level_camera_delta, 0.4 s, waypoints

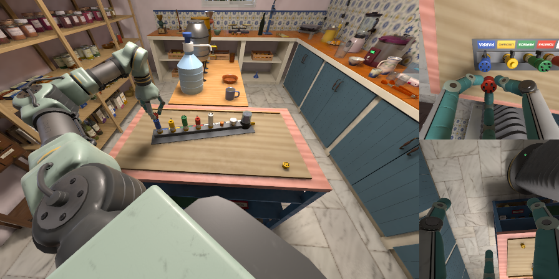R 531 305 -27, 0 100 0, -78 0 62, 142, tips 0 -82 147, 71 41 147, -71 41 147. L -258 393 538, 0 100 0, 78 0 63, 25, tips 0 19 146, 17 -10 146, -19 -11 146. Base. Head 39 46. Camera 572, 0 73 69, 100 0 0

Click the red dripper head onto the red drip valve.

R500500500500500500500 L665492552500496499485t500493497i491506496m508505497 B500500500
